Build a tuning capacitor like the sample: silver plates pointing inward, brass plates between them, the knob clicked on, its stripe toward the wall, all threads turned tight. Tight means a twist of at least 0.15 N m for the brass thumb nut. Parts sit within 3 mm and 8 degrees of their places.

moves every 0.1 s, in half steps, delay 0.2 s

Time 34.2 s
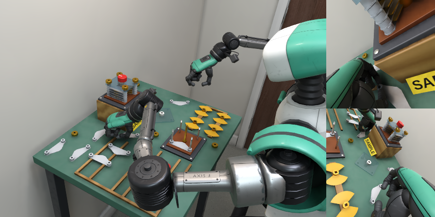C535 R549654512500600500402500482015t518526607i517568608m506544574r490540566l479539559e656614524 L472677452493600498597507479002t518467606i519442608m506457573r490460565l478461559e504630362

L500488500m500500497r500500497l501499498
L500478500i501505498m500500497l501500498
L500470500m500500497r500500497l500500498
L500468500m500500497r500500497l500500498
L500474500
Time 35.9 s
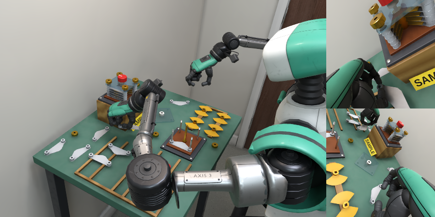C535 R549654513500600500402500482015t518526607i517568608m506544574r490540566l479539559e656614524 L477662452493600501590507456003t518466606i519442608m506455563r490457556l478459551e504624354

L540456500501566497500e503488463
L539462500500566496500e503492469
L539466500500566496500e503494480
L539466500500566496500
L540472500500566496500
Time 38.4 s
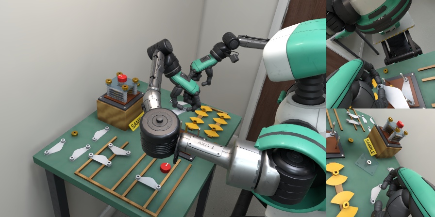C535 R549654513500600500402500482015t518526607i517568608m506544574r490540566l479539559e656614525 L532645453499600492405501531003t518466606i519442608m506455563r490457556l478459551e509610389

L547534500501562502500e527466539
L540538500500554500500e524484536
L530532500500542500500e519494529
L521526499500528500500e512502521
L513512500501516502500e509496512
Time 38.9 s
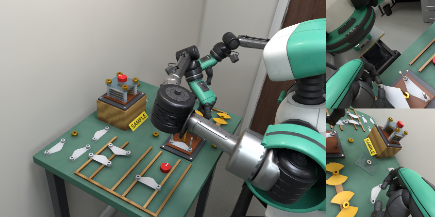C535 R549654513500600500402500482015t518526607i517568608m506544574r490540566l479539559e656614524 L543653453493600493434500576003t518467606i519442608m506455563r490457556l478459551e516603399

Le504496505
hold
hold
hold
L500502500
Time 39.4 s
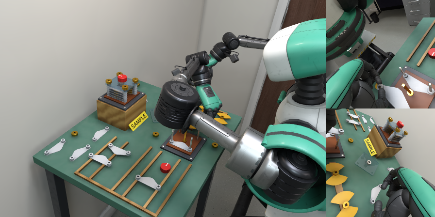C535 R549654512500600500402500482015t518526607i517568608m506544574r490540566l479539559e656614524 L545656453492599494443500582003t518467606i519442608m506455563r490457556l478459551e517603401

L499508498
L501512497501500502500
L501512497
L499510498
L499508498
L500508500
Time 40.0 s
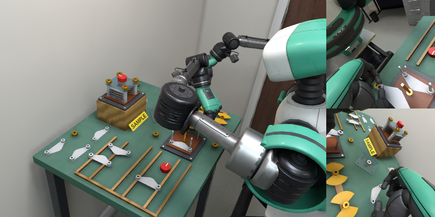C535 R549654513500600500402500482015t518526607i517568608m506544574r490540566l479539559e656614524 L545658453491599495443499582003t518467606i519442608m506455563r490457556l478459551e516604400

L500510500
L502510499
L502508499
L500508500503500501500
hold
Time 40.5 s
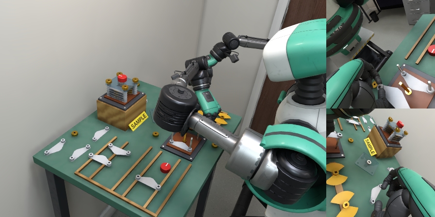C535 R549654513500600500402500482015t518526607i517568608m506544574r490540566l479539559e656614524 L545661453491599495443499582003t518467606i519442608m506455563r490457556l478459551e516605400

hold
hold
hold
L499506498
L501516497
L502526499e501506504
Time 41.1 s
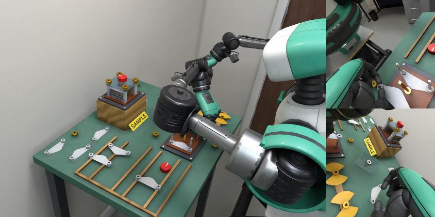C535 R549654513500600500402500482015t518526607i517568608m506544574r490540566l479539559e656614524 L545662453490599496443498582003t518467606i519442608m506455563r490457556l478459551e516606400

L500530500
L500532500
L502532499
L500530500
L500528500
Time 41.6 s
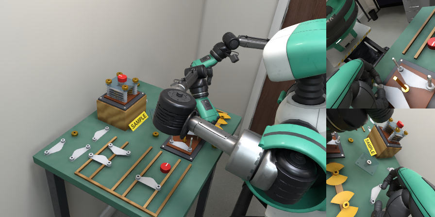C535 R549654513500600500402500482015t518526607i517568608m506544574r490540566l479539559e656614524 L545671453490599496443498582003t518467607i519442608m506455563r490457556l478459551e516609401

L500520500
L500512500t500497499i501504498
L500506500t500499499i500501499
Lt500501500i500499500
Lt500502500i500499500
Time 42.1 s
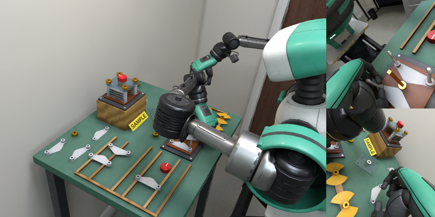C535 R549654513500600500402500482015t518526607i517568608m506544574r490540566l479539559e656614524 L545675453490599496443498582003t518467607i519442608m506455563r490457556l478459551e516612401

Lt500503500i500498500
Lt500503500i500498500
Lt500505501i499493500m500501502r500501501l500501501
Lt500503500m500501506r500503503
Lr500502506l501502505
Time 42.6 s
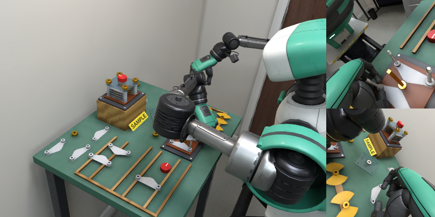C535 R549654513500600500402500482015t518526607i517568608m506544574r490540566l479539559e656614524 L545675453490599496443498582011t518472607i518437608m506456564r490458557l478459551e516612401

Lm500500506l501501504
Lm500500506
Lr500500502l500500502
Lm500500503r500500502
Lr500500502l500500502
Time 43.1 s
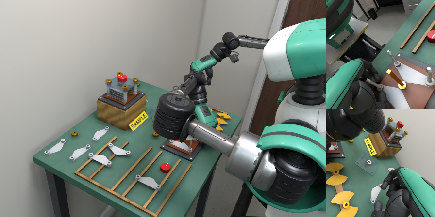C535 R549654513500600500402500482015t518526607i517568608m506544574r490540566l479539559e656614524 L545675453490599496442498582013t518473606i518434608m506456573r490460562l478461556e516612401

Lm500500501r500500502
Lr500500502l501500502
Rt500498504i499504506 Lr500500502
Rt500488513i497515514
Rt499474517i498529516 Ll500500501
Rt500468512i499531508
Rt500474504
